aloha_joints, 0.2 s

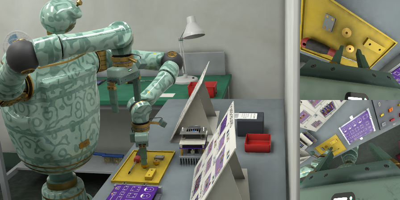R joints 128 29 -103 95 -98 110 -152, 464 -121 345, 0 0 -100, 0 -100 0, 110. L joints 92 29 -114 119 97 -83 151, 353 101 42, -1 1 -100, 53 -85 -1, 40. Torso joints 335. Base. Camera 1280 -1210 754, -53 80 -29, 84 53 -8
[1.608, 0.501, -1.988, 2.084, 1.690, -1.451, 2.629, 0.36, 2.241, 0.502, -1.800, 1.666, -1.714, 1.922, -2.653, 1.00, 0.335, 0.000, 0.000, 0.000]

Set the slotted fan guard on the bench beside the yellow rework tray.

[1.715, 0.516, -1.957, 2.141, 1.818, -1.490, 2.642, 0.36, 2.241, 0.502, -1.801, 1.666, -1.714, 1.922, -2.653, 1.00, 0.335, 0.000, 0.000, 0.000]
